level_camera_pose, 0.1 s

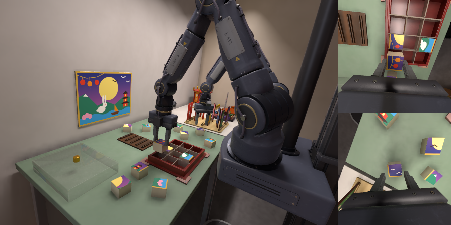R 236 326 977, 0 100 0, -99 0 -13, 53. L -5 304 627, 0 100 0, 85 0 -52, 45. Base. Camera 404, 3 27 96, 100 -10 0
R559581494500600500401500487053 L499576407500600500585500448045 B500500500

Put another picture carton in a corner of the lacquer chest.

R559583494500600500401500488053 L499578407500600500585500448043
